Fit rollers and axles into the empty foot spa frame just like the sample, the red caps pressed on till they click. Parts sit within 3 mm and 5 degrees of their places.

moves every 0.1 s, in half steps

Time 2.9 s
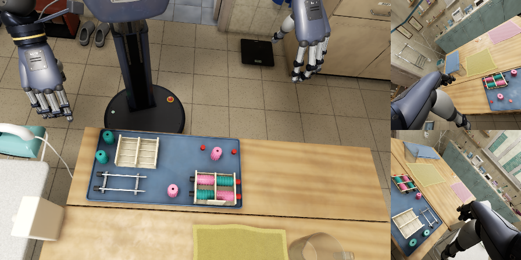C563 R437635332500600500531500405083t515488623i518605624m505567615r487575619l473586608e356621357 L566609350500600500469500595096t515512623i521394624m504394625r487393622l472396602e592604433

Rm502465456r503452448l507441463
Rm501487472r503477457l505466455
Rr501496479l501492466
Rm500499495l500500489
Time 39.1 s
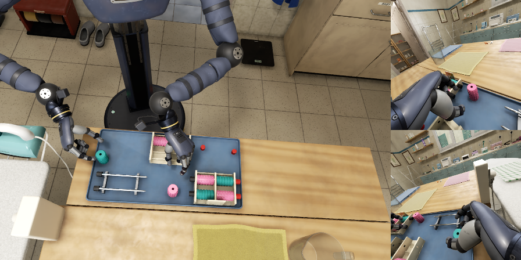C563 R439705326580557482479500402032t515514624i515579625m506544574r490540566l479539560e339652393 L506707312491588454422523558025t515481624i515426626m506456574r490459566l479461559e548671407

L499494465473468535500e467518502
L497494464473468535500
L496494462472468532500
L497494464473470530500
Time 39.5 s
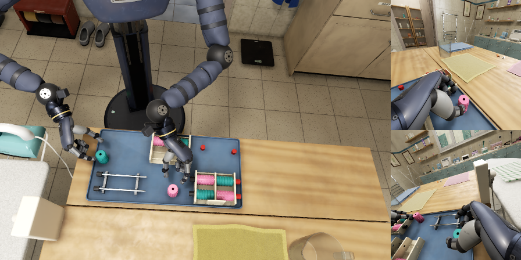C563 R439705326580557482479500402032t515514624i515579625m506544574r490540566l479539560e339652393 L505706305484576436407511536025t515481624i515426626m506456574r490459566l479461559e539675406

L497496475480478522500
L499498487488488515500
L500498494495494507500
hold
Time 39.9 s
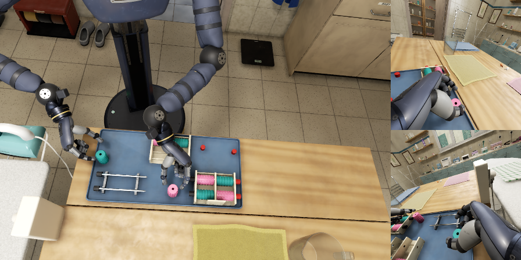C563 R439705326580557482479500402032t515514624i515579625m506544574r490540566l479539560e339652393 L505705299484564425402500521025t515481624i515426626m506456574r490459566l479461559e534677406

L500500500
hold
L500502500t500504500i500496500
L500512500t500505500i500495500
L500524500
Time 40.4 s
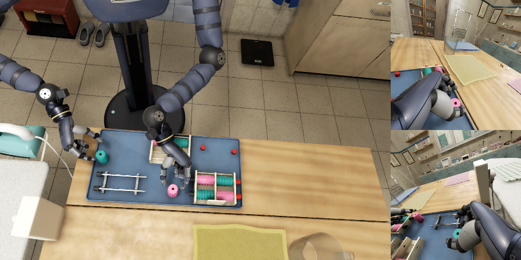C563 R439705326580557482479500402032t515514624i515579625m506544574r490540566l479539560e339652393 L505706299484564425402500521029t515483624i515423626m506456574r490459566l479461559e534677406

L502538501e497504503
L502550501e495504502
L500554500
L500552500
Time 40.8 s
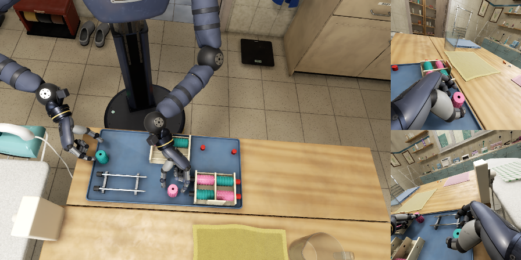C563 R439705326580557482479500402032t515514624i515579625m506544574r490540566l479539560e339652393 L505716299484564425402500521032t515485624i515421626m506456574r490459566l479461559e532678406

L500538500
L500522500
L500510500
hold
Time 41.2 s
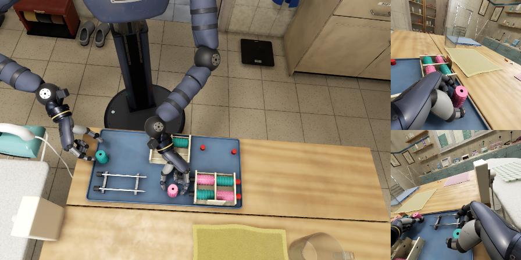C563 R439705326580557482479500402032t515514624i515579625m506544574r490540566l479539560e339652393 L505722299484564425402500521032t515485624i515421626m506456574r490459566l479461559e530679407

hold
hold
R502512501 L502500501t500494500i500505500
R502526501
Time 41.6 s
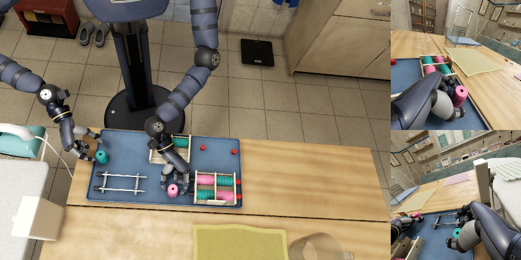C563 R439707326580557482479500402032t515514624i515579625m506544574r490540566l479539560e339653393 L505722299484564425402500521028t515483624i515423626m506456574r490459566l479461559e530679407

R502540501e510524506 L502502501t500494500i500506500
R500550500 Lt500496500i500506500
R500552500500502500500 Lt500496500i500506500
R500550500e521546530 Li500506500
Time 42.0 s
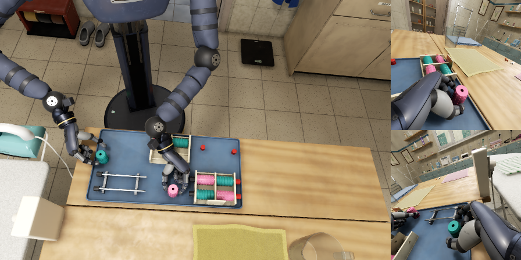C563 R440717326580557482478500402032t515514624i515579625m506544574r490540566l479539560e342659396 L505722299484564425402500521020t515478624i516429626m506456574r490459566l479461559e530679407

R500538500e518536526 Lt500496500i500507500
R499524502 L499496502500502500500t500495499i500507498
R500510500 L499488502501504498500t501489497i501512496m500500497r500500497l500500498
L500482504504506495500t501483496i502516495
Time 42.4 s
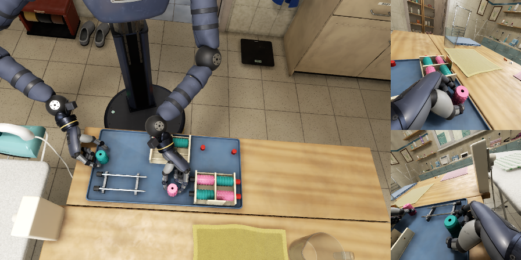C563 R440722326580557482478500402032t515514624i515579625m506544574r490540566l479539560e345665400 L505721299483565426403501523019t515478624i515432625m506456573r490459564l479461558e531679407

L503480510508514490500m500500497r500500497l501500497
L504484517515524484500t501482496m500500497r500500497
L506486524521532478500t502483496m500500497l501499498e555484502
L505486526525538475500i502516496m500500497r500500497l501500498e558476499
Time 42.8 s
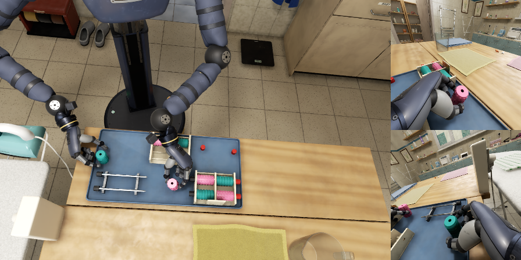C563 R440722326580557482478500402032t515514624i515579625m506544574r490540566l479539560e345665400 L505718304479577439410510543018t515477624i515432625m506456569r490459561l479460555e539677408

L505486526526540474500m500500497l500500498e554474500
L502488527526540472500m500500497r500499497l500500498e549470496
L502488527526540472500
L502488527526540474500m500500497r500499497l500499498
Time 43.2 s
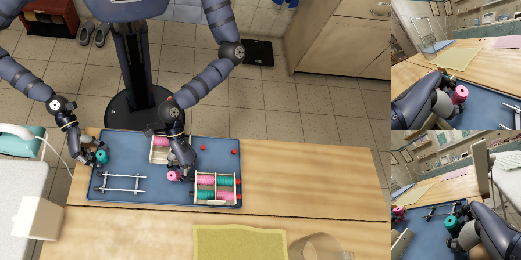C563 R440722326580557482478500402032t515514624i515579625m506544574r490540566l479539560e345665400 L506715311482591462430516570018t515477624i515432625m506456566r490459558l479460553e550671407

L502488527526540474500
L502488527526540474500
L500488526526540474500m500499499r500499499l500499499
L500490528528540472500e523456479
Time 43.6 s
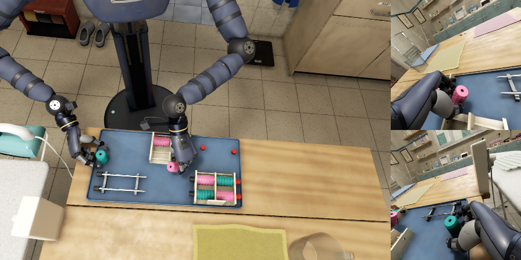C563 R440722326580557482478500402032t515514624i515579625m506544574r490540566l479539560e345665400 L507714318493599484458511590018t515477624i515432625m506455563r490458557l478459551e557663405

L500490528528540472500
L500490526526540474500
L500490528526540474500
L500490528526540474500
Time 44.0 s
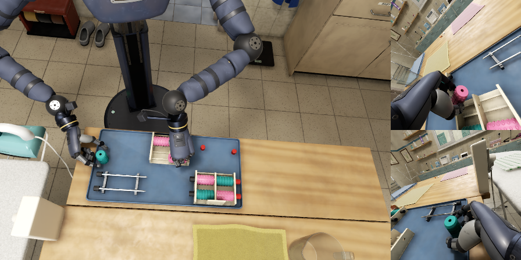C563 R440722326580557482478500402032t515514624i515579625m506544574r490540566l479539560e345665400 L508712324513599504488498599018t515477624i515432625m506455563r490458556l478459551e560655401

L500492528526540474500
L498492527526538474500
L498494521519528480500
L499496513511516489500
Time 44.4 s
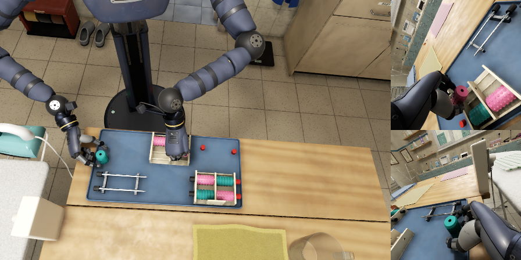C563 R440722326580557482478500402032t515514624i515579625m506544574r490540566l479539560e345665400 L508710330531594514511482598018t515477624i515432625m506455563r490458556l478459551e559649397

L500498504506506496500e500488494
hold
hold
hold
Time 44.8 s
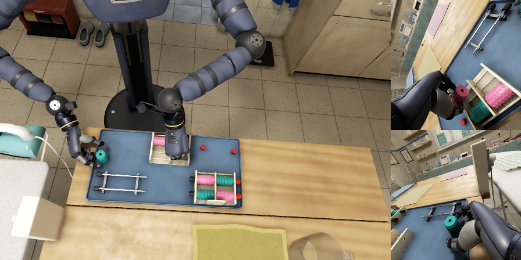C563 R440722326580557482478500402032t515514624i515579625m506544574r490540566l479539560e345665400 L508710330532593515512481597018t515477624i515432625m506455563r490458556l478459551e559648396

L501512498500500496500
L503524497499500491500
L506524496500498485500t500484496r500499499
L507518498499498476500
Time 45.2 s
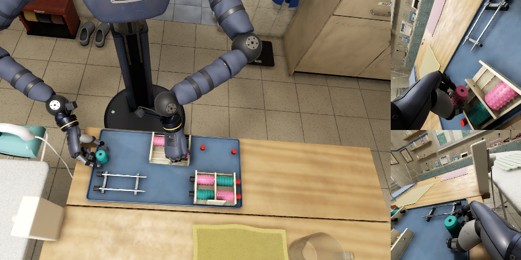C563 R440722326580557482478500402032t515514624i515579625m506544574r490540566l479539560e345665400 L510714329541590515509480597018t515477624i515432625m506455563r490457556l478459551e557649395

L500518500498500473500
L494520500498500473500
L493526502499500476500
L493530502500500478500
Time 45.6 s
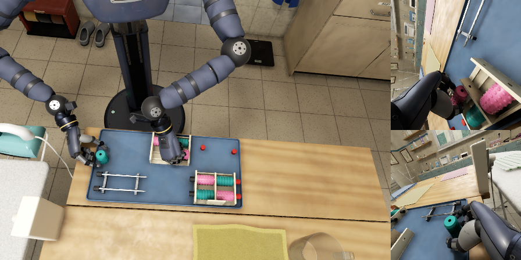C563 R439722326580557482478500402032t515514624i515579625m506544574r490540566l479539560e345665400 L509719330557581514506479598018t514477624i515432625m506455563r490457556l478459551e548651391

L494528500498500482500
L496524500499500487500
L496514500
L497504501
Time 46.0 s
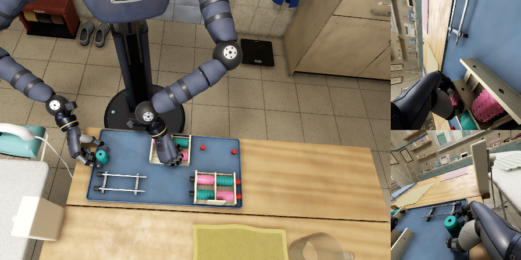C563 R440722326580557482478500402032t515514624i515579625m506544574r490540566l479539560e345665400 L508723329563576514504479598018t514477624i515432625m506455563r490457556l478459551e542654390

hold
hold
Rt500504500i500496500 L502500501t501488498i502513497
R500502500t500505500i500495500 Lt500496499i500504499
L500500500t500501500i500499500
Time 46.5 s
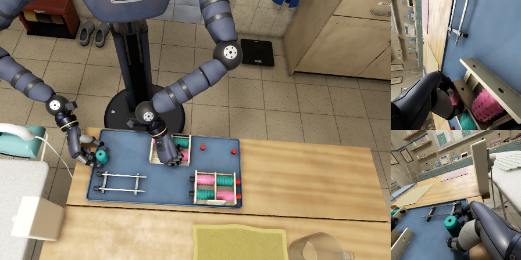C563 R440722326580557482478500402028t515517624i515576625m506544574r490540566l479539560e345665400 L508723330563576514504479598019t514477624i515432626m506455563r490457556l478459551e542654390

R499502502t500504500i500496500 L500496500t500502500i500498500
Ri500496500 L500486500t500503500i500497500
Rt500503500i500496500 L502472501t500503500i500497500e509482495
R500498500t500503500i500496500 L509458504500500504500i500496500m500500501r500501501l500500501e527474498
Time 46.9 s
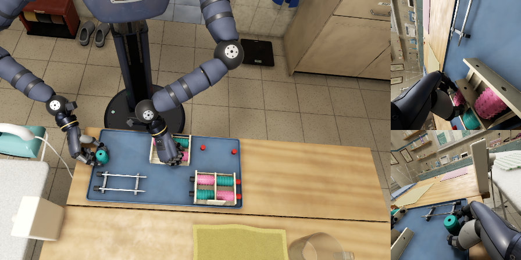C563 R440722326580557482478500402022t515521624i515572625m506544574r490540566l479539560e345665400 L508720330563576513504480598024t514480624i515428626m506455563r490457556l478459551e543652389

R500496500t500503500i500496500 L522450509499500513500t501500500i500498500m500501505r500502504l500500503e550474509
R503486499t500503500i500496500 L546456518496498526500m500500506l500501503e585478536
R509472499500498504500t500502500i500498500 L567468526495496541500m500500506r500502507l501502505
R528452500505494521500t501508499i501492498m500500498r500500498l500500498 L582482532494494547500m500500506r500501505
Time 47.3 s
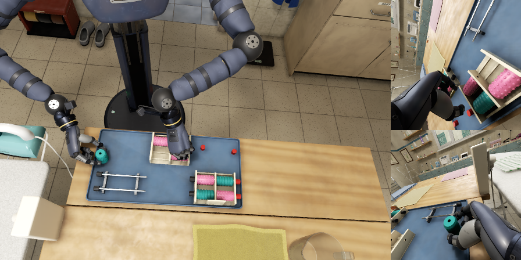C563 R440719326580558482479500402020t515522624i515571626m506544574r490540566l479539560e344663398 L517711333548587512506483598025t515480624i515426626m506455569r490459560l478460555e561647397

R547440501509490536500t501514497i502486496m500500497r500500497l501500497 L586490534494494549500m500501505r500500504l500500503
R559442502512488546500t501515497i502485496m500500497 L586496534493494549500m500500502r500500502l500500502
R567454505513486548500t501516496i501485496m500500497r500500497l501501497 L586498534493494549500m500500502r500500502l500500502e584478613
R577468507513484548500t501516496m500500497r500500497 L586502534493496549500m500500501
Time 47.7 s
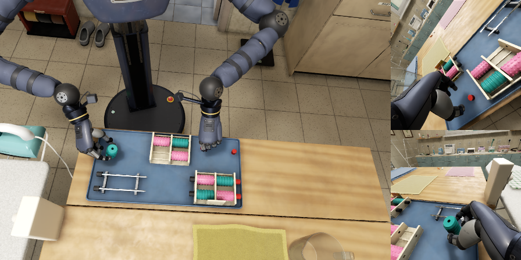C563 R450709327562578492485501401018t515523624i516569625m506544571r490540564l479539557e350656378 L532710340517598509507490599024t515480624i515426626m506456573r490460564l478460558e582644421

R585480508512484550500m500500497l500500498 L584506533493496549500
R588488507511484549500m500500497r500500497l500500498 L582516532493494549500
R590494506511486547500 L577522528494494547500
R591500504511486547500m500500497r500500497l500501498 L557520520494496536500
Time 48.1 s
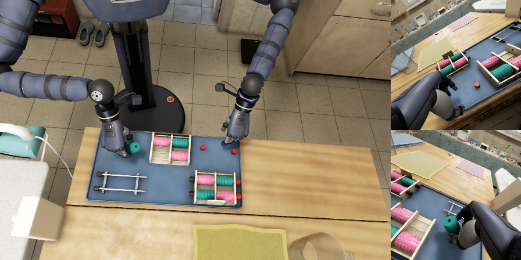C563 R469706329526596507496508400017t515524624i515569625m506544567r490540560l479540554e377662361 L550713347476597504506497600024t515480624i515426626m506456574r490460566l478460559e591640441

R591502504511486547500 L534514511496498522500e502510529
R590510506511486547500m500500497r500501498l500501498 L513508505498498510500
R586516506511486547500
R564514506508490535500e618478491
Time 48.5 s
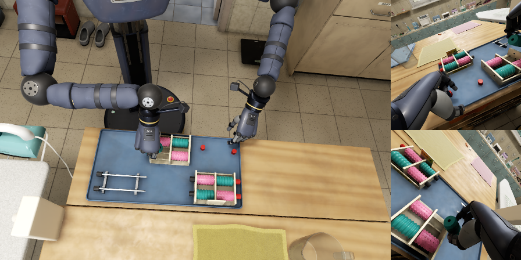C563 R486708330493599516502516401017t515524624i515569625m506544564r490540558l478541552e411660353 L555715349466594501504500600024t515480624i515426626m506456574r490460566l478460559e591641445

R539508505505494521500m500501499r499501499l500501499
R516506502 L497498501
hold
Rr500502499
